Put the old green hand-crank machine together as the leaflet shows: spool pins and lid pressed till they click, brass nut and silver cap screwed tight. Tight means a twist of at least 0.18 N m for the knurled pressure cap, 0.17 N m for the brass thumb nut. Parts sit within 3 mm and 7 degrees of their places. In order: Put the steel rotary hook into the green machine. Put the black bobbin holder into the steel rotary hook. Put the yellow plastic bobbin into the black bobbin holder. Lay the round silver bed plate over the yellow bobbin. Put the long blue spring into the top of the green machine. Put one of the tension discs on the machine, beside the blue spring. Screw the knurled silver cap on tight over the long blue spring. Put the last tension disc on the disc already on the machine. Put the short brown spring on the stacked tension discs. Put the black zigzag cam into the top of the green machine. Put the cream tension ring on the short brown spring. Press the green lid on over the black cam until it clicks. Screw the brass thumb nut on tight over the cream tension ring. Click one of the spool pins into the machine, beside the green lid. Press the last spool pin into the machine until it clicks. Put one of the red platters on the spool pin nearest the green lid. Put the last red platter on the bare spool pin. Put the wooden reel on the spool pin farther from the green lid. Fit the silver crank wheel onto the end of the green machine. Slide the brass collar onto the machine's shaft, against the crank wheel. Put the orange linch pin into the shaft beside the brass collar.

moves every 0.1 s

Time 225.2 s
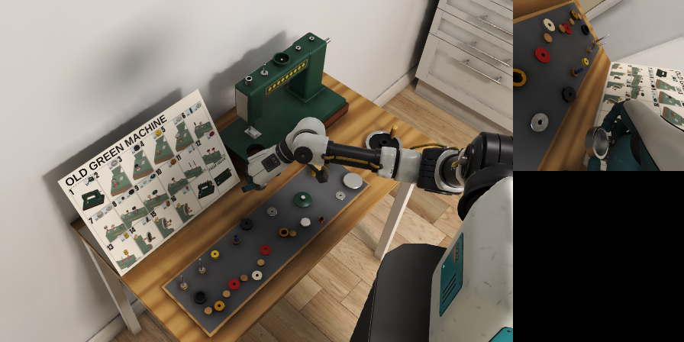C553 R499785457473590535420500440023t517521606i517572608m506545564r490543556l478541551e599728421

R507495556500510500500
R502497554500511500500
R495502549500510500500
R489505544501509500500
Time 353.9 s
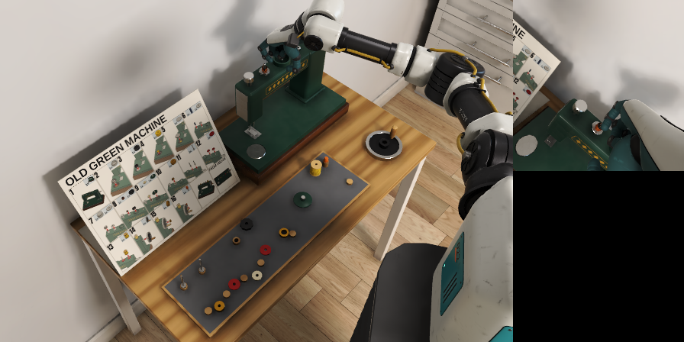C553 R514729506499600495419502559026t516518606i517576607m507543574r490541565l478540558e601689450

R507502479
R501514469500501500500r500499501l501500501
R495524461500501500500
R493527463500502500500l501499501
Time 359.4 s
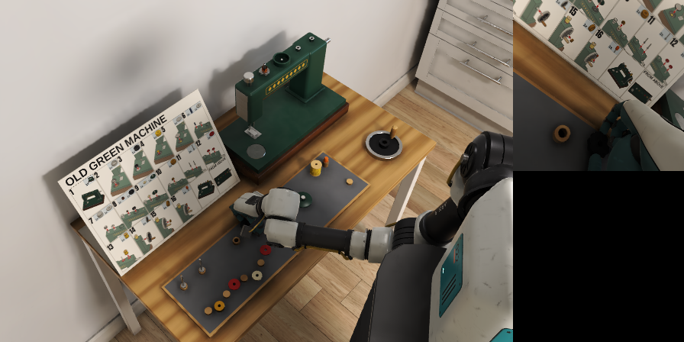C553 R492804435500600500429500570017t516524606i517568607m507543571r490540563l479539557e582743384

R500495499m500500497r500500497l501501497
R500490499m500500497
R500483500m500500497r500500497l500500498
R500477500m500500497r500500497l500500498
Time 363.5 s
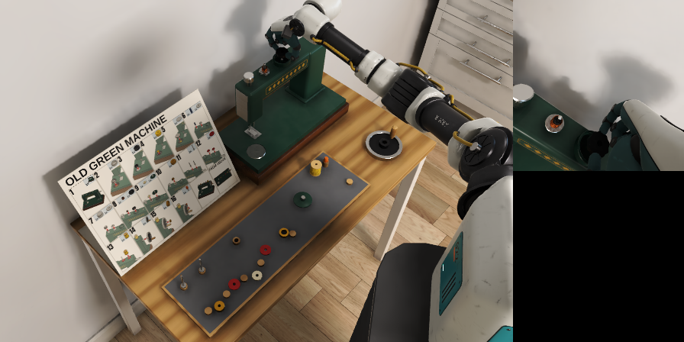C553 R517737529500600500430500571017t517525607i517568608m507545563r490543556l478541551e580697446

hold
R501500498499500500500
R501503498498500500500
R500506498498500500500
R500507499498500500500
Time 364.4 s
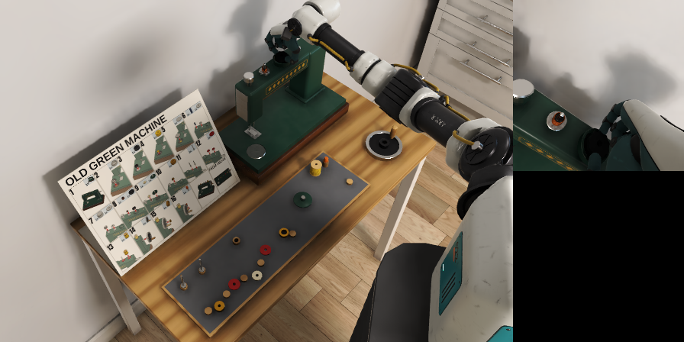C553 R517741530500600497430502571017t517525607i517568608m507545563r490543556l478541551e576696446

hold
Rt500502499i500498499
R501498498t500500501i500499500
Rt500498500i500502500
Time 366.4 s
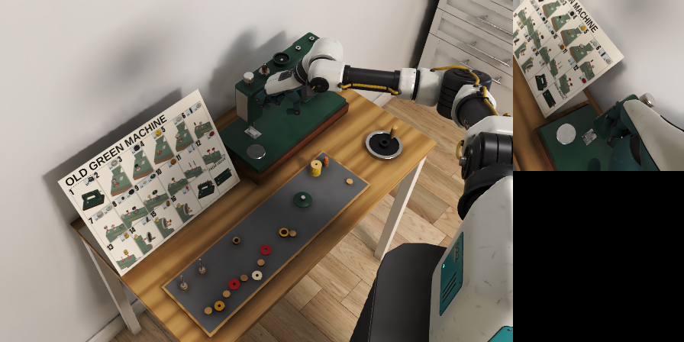C553 R513754488501600498403501526026t517518606i516575607m507544574r490540566l478539559e607695447

R484537456500483501500
R485537456500483501500
R485536456501483501500
R486535456501482500500
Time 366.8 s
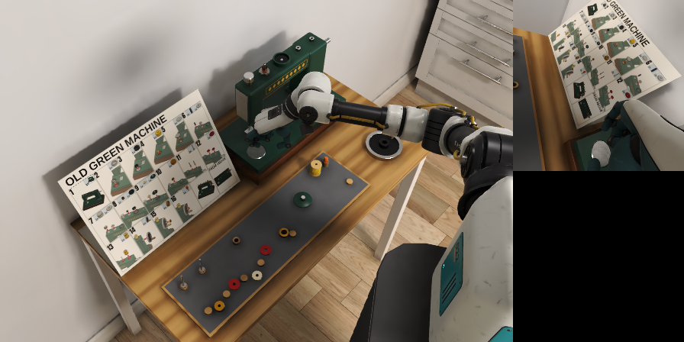C553 R507768472500600498400500505026t517518606i516575607m507544574r490540566l478539559e602713437

R487531454500482500500
R489526450500482500500
R493519446501483500500
R496513443500483500500
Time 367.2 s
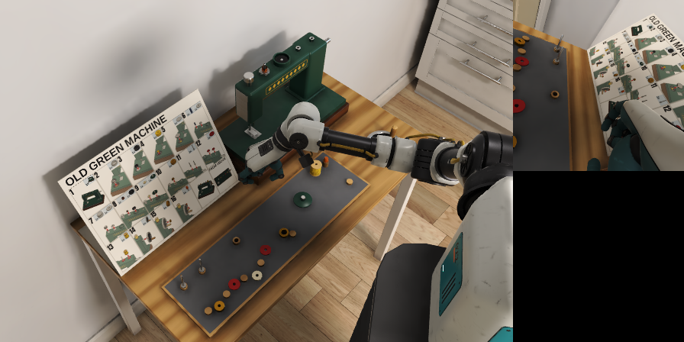C553 R502780450501600499403501477026t517518606i516575607m507544574r490540566l478539559e597725425

R497510442500483500500
R497510440500482501500
R497510441500483501500
R497510440500483500500
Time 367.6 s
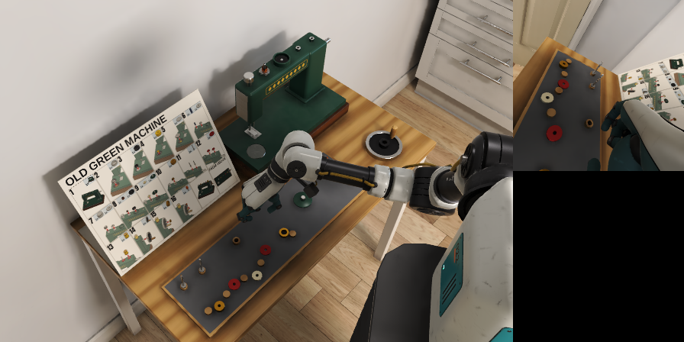C553 R501785427500600500411500454026t517518606i516575607m507544574r490540566l478539559e595734412

R497510441500483500500
R496510441500482500500
R497511447500484500500
R497513453500486500500
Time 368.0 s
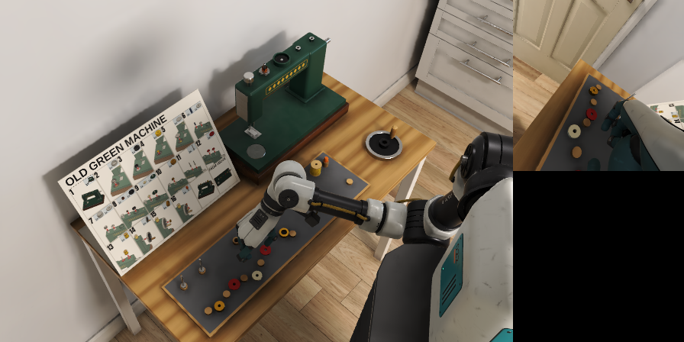C553 R499790404500600500424500435026t517518606i516575607m507544574r490540566l478539559e590741395

R498517466500490500500
R499520480500494500500
R500517492
R500513497
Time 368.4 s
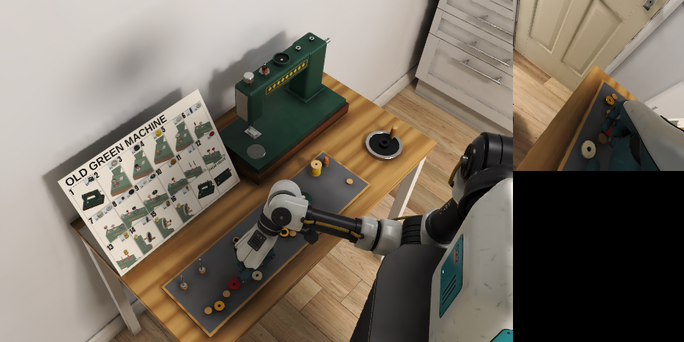C553 R499797397500600500429500429026t517518606i516575607m507544574r490540566l478539559e586743386

R500506499
R500502499
hold
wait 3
R500499500
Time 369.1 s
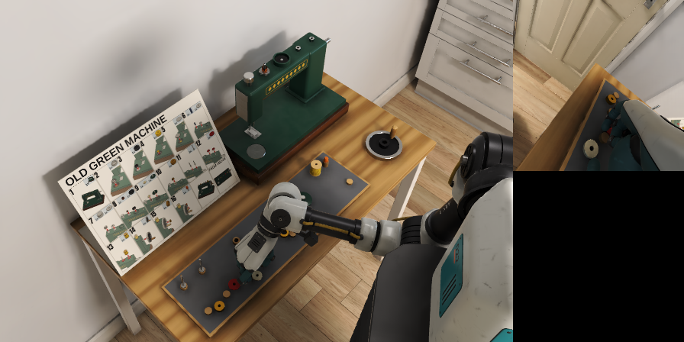C553 R499799397500600500429500429026t517518606i516575607m507544574r490540566l478539559e586743385

R499499501
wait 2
R500499499
hold
Rt500503500i500497500
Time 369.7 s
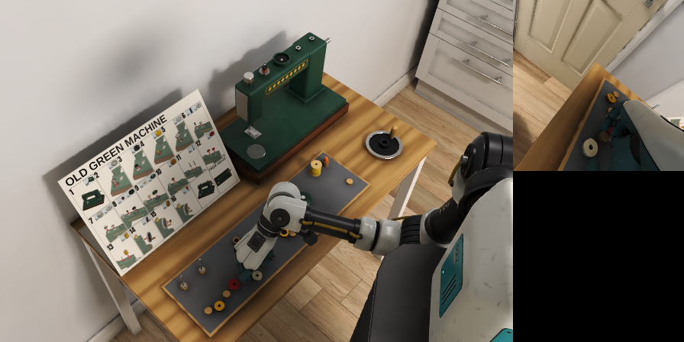C553 R498799397500600500429500429026t517518606i516575607m507544574r490540566l478539559e586743386

R501501499t500504500i500495500
R501504499
R501509500i500500501
R500511500t500503499i500496498m500500499r500500499
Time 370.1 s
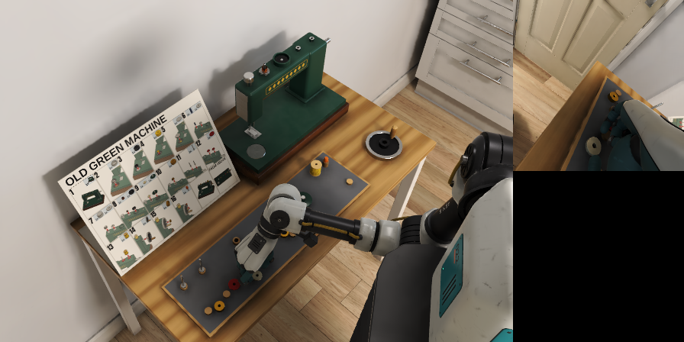C553 R499802397500600500429500429020t516522606i517572608m507544574r490540566l478539559e586743386

R500510499t500499500i500499500m499500500
R500507499t501504499i501495498
Rt501500501i500501501m500500501
Rt500500501
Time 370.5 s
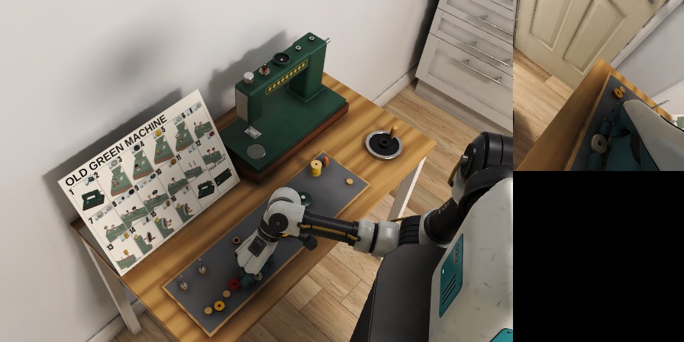C553 R499804397500600500429500429017t517524606i517569607m506544574r490540566l478539559e585743385

hold
Rr500500501
R500499499
Rt500505500i500495500
R500500499
Rt501504500i501495500
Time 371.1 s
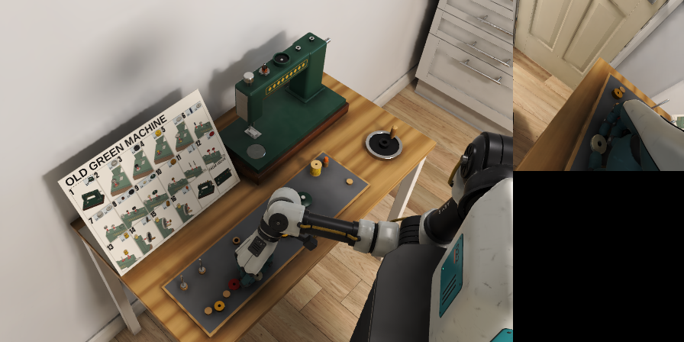C553 R499804397500600500429500429013t517527607i517566607m506544574r490540566l478539559e585743385

Rt501502500i501495500
Rt500499499i500499499m500500499r500500499
R500500499t500501498i500497498m500500497r500500497l501500498
Ri500498499
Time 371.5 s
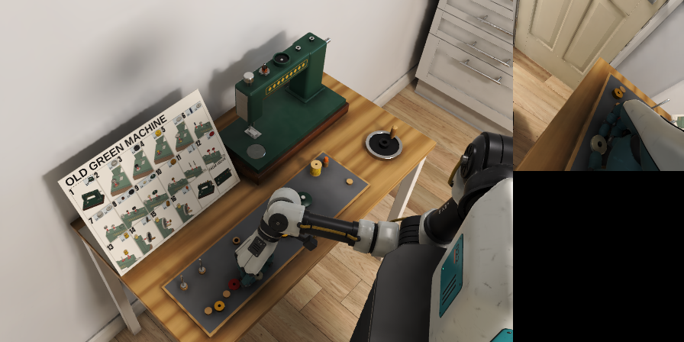C553 R499805397500600500429500429013t517527606i518565607m506544573r490540565l479539559e585743385

Rt500502500m500500497r500500497l501500497
R500497499m500500497r500500497
R500494499m500500497l500500498
R500489500r500501498l500501499
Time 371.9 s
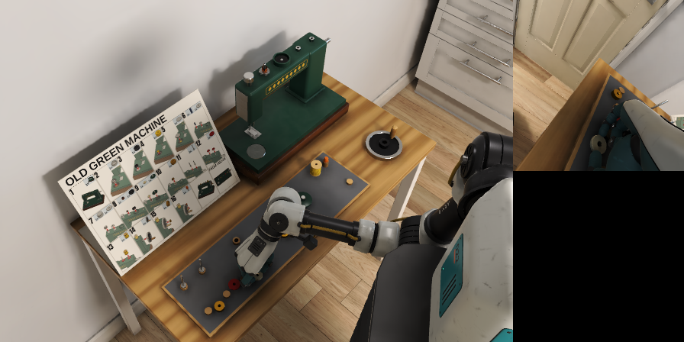C553 R499803397500600500429500429011t517528606i518565607m506544569r490540561l479539555e585743385

R500481502
R501475507500502500500
R501471517500506500500
R503469528500510499500
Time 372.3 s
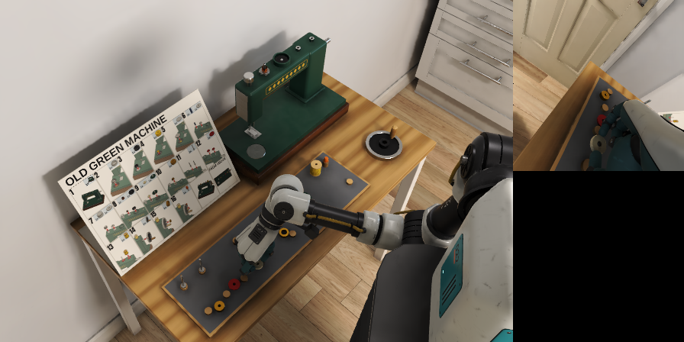C553 R499794402500600500425500433011t517528606i518565607m506544568r490541561l479540555e587742389

R503467538500513500500
R504467544500515500500
R504467546500516500500
R504467546500516500500
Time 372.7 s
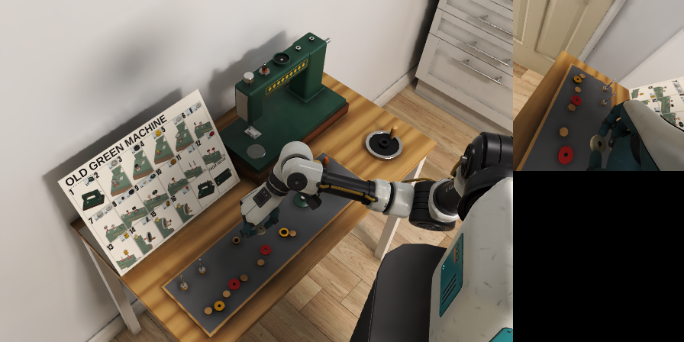C553 R501781420500600500413500450011t517528606i518565607m506544568r490541561l479540555e594737405

R504467546500517500500
R504467545500516500500
R504467546500516500500
R505466547500516500500
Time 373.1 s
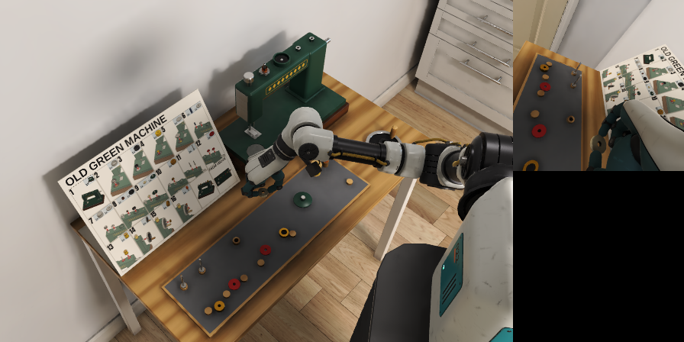C553 R503768439500600500404500471011t517528606i518565607m506544568r490541561l479540555e601726423

R505467547500517500500
R504466547501517500500
R504467546501516500500
R504467546500516500500
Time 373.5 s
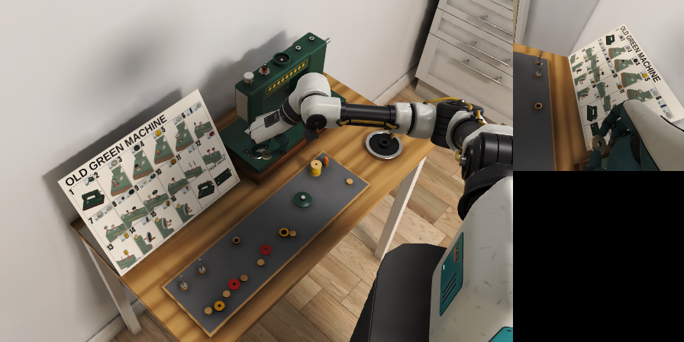C553 R505755458500600500400500494011t517528606i518565607m506544568r490541561l479540555e606710438

R504467546500516500500
R504466547500516500500
R504467546501516500500
R504467546501516500500
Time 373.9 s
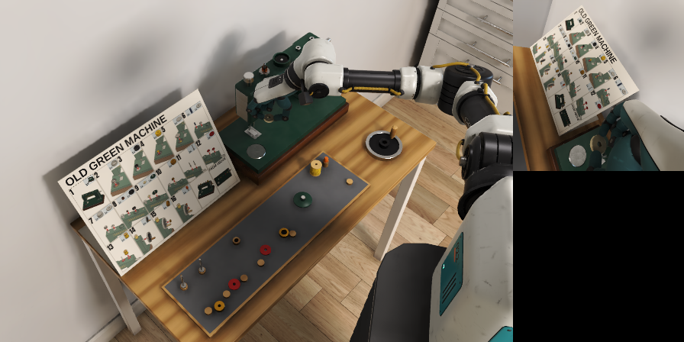C553 R507744475500600500401500514011t517528606i518565607m506544568r490541561l479540555e607693448

R504466546501516500500
R503467546500516500500
R502470548500517500500
R500476548501517500500
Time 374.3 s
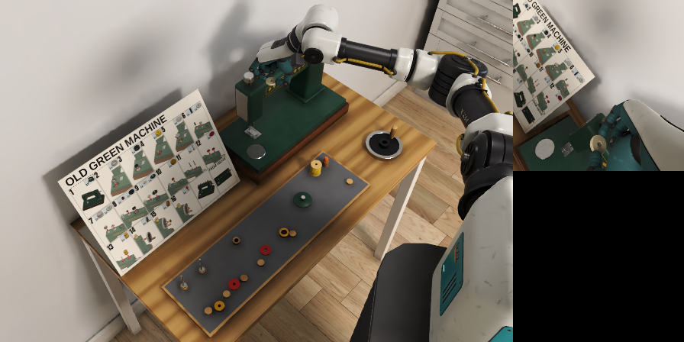C553 R508730498499600500408500539011t517528606i518565607m506544568r490541561l479540555e603689450

R496484549501516500500
R492494545501514500500t500502499i501496499m500500499l500500499
R490503536500511499500t500503499r499501499
R492508525501508499500i501495499m500500498r499501498l500500498
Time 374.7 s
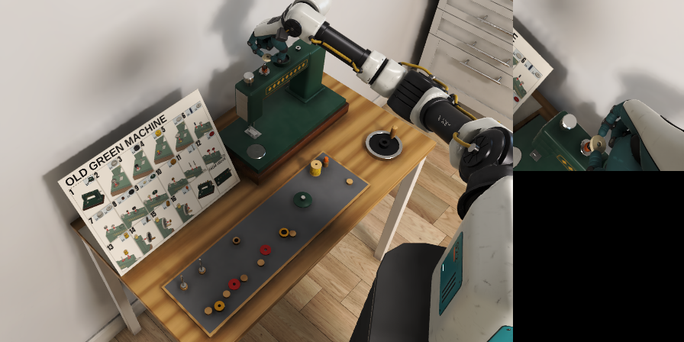C553 R506728515499600499417500555011t517528607i518564608m506544567r490542560l479540554e583697446

R495508512t500504498m500501498r500501498l500501498
R499506504m500501498r500501498
R501503499501501500500m500501498r500501498l500501499
Ri501494497m500500498
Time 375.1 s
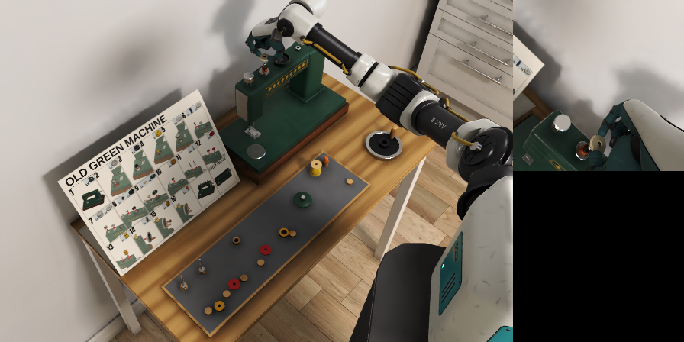C553 R505731518500600500418500558011t517529606i518565608m506545565r490543558l478541552e577698445

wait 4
R501497498
hold
hold
hold
R501500498
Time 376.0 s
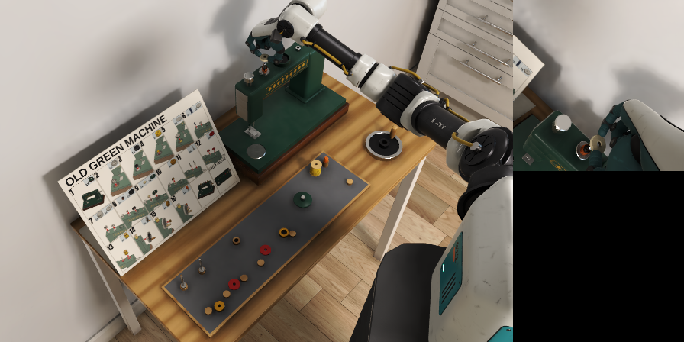C553 R505731518500600500418500558011t517528606i518564608m506545564r490543557l478542552e577698445

R501503497501500499500
R501506497
R501508497502500499500
R501509498
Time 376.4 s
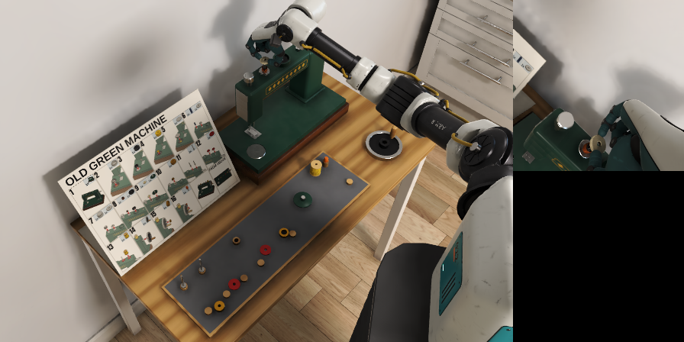C553 R505734517501600502418500558011t517528606i518564608m506545564r490543557l478542552e577700444

R501508498
R501506498
R501504498
hold
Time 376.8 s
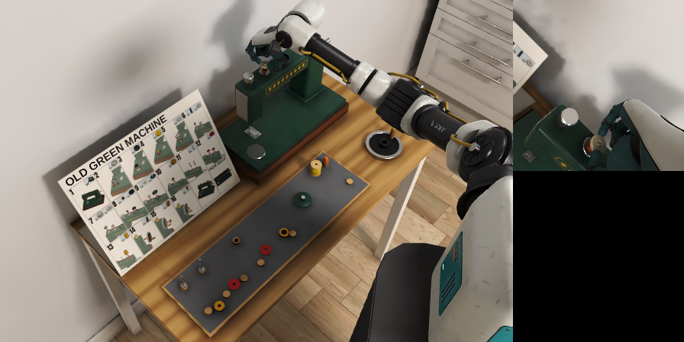C553 R505737517501600502418500558011t517529606i518565608m506545564r490543557l478542552e577701443

hold
hold
Rt500502499i501495498l500500499
R501497498t500501500i500498500l500500499
Rt500499500i500501500l500500501
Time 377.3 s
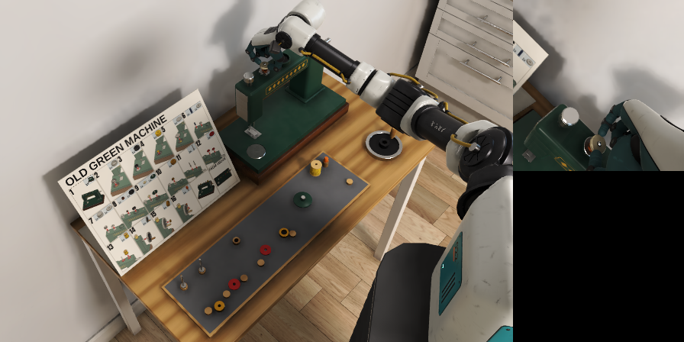C553 R505737517501600502418500558011t517529606i518565608m506545564r490543557l478542551e577701443

R501496498t500496500i500503500l500500501
R501493498t499494500i499505499
R501488498i499506499m500499505r500500503l501498502
R501482498i499503500m500499507r500498506l501499502
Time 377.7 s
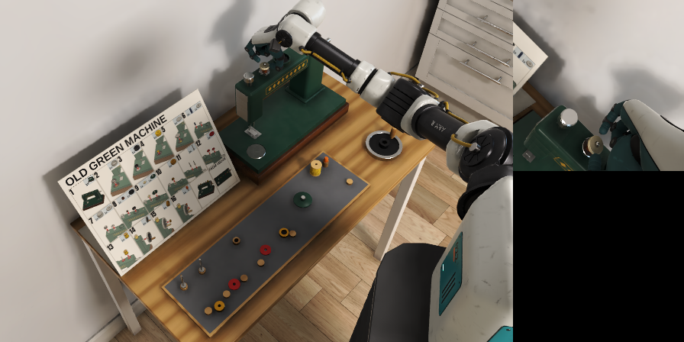C553 R505735517501600502418500558019t517523606i517570608m506544565r490543558l478541553e578701444

R501478498m500499507r500499504l501497504
R501479499m500500505l501498503
R501484499m500500503r500500502l501499503
R501491498m500500502
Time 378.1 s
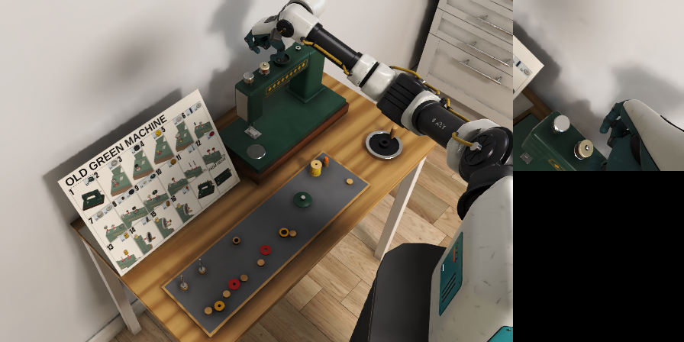C553 R505728517501600502418500558020t516523606i517571608m506543573r490542563l479538557e578698445

Rr500500502
Rr500500502l500500501
Rl500500501
Rr500499501
Rt500500501i500501502m500500501
Rt501495508i500508510m499501512
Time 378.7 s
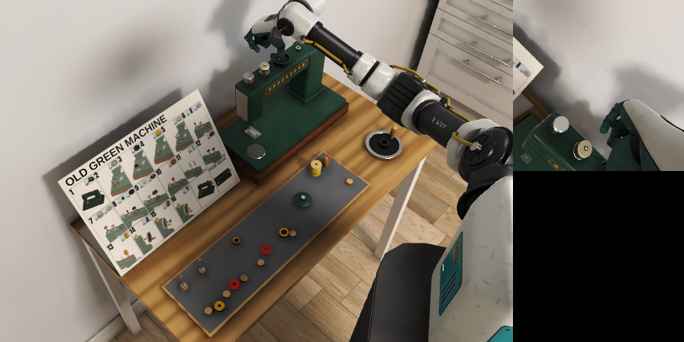C553 R505728517501600502418500558020t516523607i517571608m506543574r490541565l479538559e578698445

Rt501483516i501521516m498515535
Rt501472515i505529513m499537546l500501501
Rt499472507i505522505m501557535
Rt499484501i506509500m502547515r500500501
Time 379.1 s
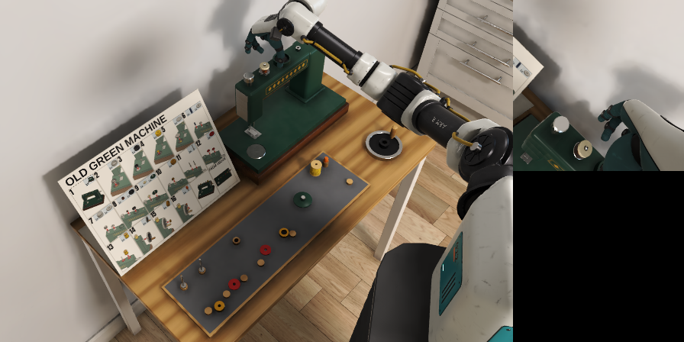C553 R505728517501600502418500558080t517495624i520602625m505579623r490541566l479539559e578698445

Rt498493499i503503499m501528502
hold
Rt499498500m500503500
hold
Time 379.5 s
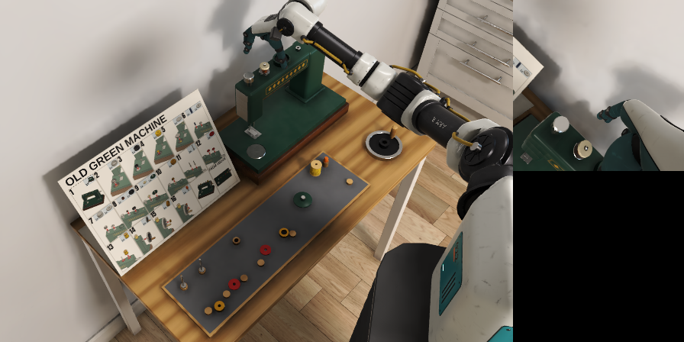C553 R505728517501600502418500558096t515488623i523603625m506606625r490541566l479539560e578698445

hold
R501497499t500502501i501500500m500499500
R501494498t500514502i501490500m500488500
R503491496t500513501i500490500
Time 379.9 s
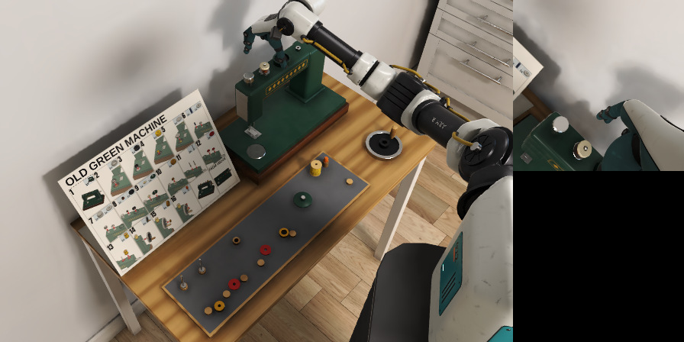C553 R505727517501600502418500558094t515492624i524599626m506603626r490541566l479539560e578698445

R508488488500502500500t500512500i500491499m500489500
R513489479500503500500t500510500i500491500m500488500
R516495473500505500500t500512500i500489500m500488500
R517503472500505501500t500513500i500489500m500488500
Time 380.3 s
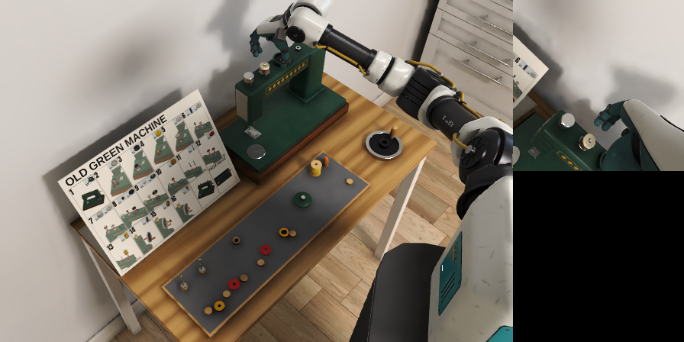C553 R509724511501600503421499561062t515508625i524585626m506586626r490541566l479539560e591696448

R516511471499506501500t500511500i500490500m500488500
R514524470499507500500t500509500i500488500m500488500
R511536470499508500500t500509500i500487500m500487500
R510546472499508500500t500510500i500494500m500494500
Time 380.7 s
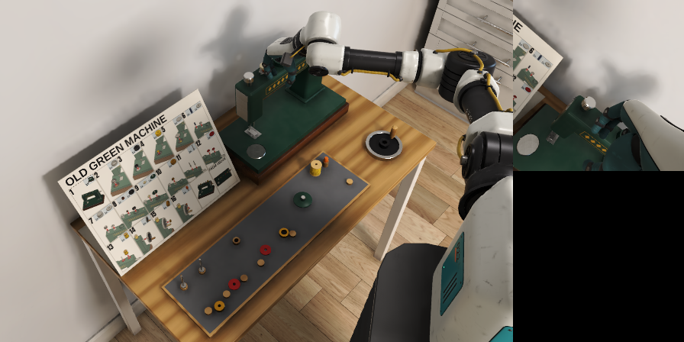C553 R514732501501600502426499567037t515520625i524572626m506573626r490541566l479539560e607686450

R509549474499508500500t500504500i500495500m500495500
R509551474499509500500t500504500
R509551473499509501500t500504499i500496499m500496499r500500499
R509549474500508501500t500502500i500499500m500499500
